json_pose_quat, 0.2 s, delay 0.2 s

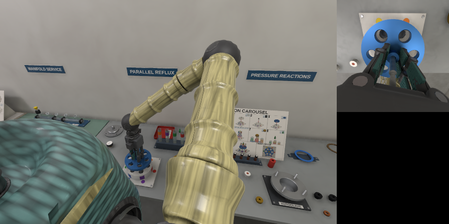R 535 141 121, -1 -1 -100, -16 -99 1, 25. Base. Camera 24 -238 789, 79 29 -54, 32 -95 -4
{"arm": {"position": [0.535, 0.141, 0.121], "rotation": [0.003, 0.997, -0.080, -0.002], "gripper": 0.025}, "base": [0.000, 0.000, 0.000]}

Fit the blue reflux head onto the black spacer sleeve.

{"arm": {"position": [0.534, 0.141, 0.121], "gripper": 0.044}}
